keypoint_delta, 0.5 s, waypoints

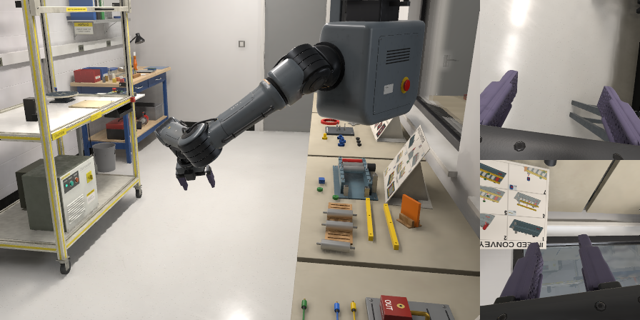R 525 407 2245, 63 77 13, -20 -1 98, 43. L -153 615 1595, 22 85 48, 97 -16 -15, 94. Base. Camera 1657, 0 31 95, 100 0 0

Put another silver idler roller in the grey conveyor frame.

R509517501506496514497495512 L500500500 B500500500
